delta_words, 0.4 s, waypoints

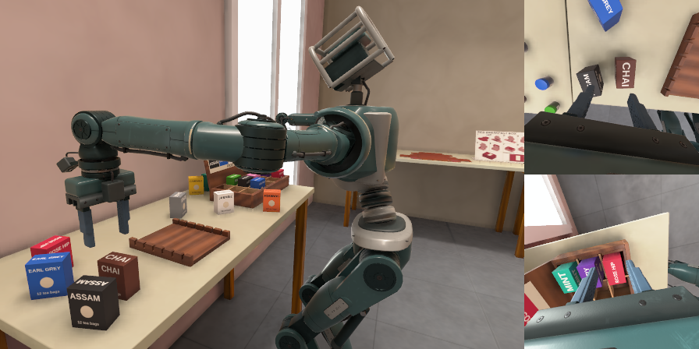R 104 253 1529, 0 100 1, 90 0 -43, 51. L -303 247 538, -1 100 2, 52 -1 85, 60. Base. Camera 405, 0 22 98, 100 -2 0

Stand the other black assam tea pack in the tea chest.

R right 0 tipaway 0 L left 11 down 21 near 41 ccw 18 close 1 B499499500
